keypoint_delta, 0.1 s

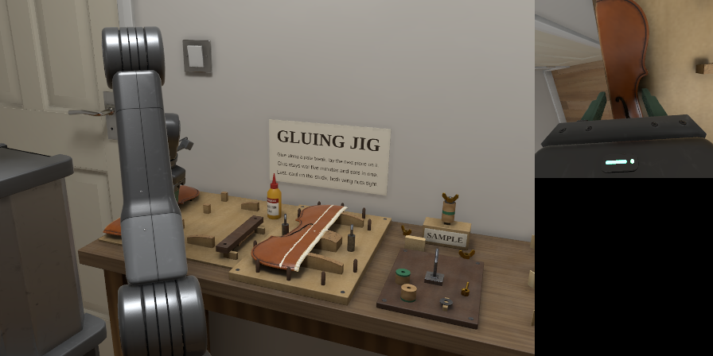R -285 480 1264, -17 94 30, 85 29 -43, 64. Base. Camera 507, 0 31 95, 100 1 0

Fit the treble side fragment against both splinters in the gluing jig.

R500500500519505490481493509
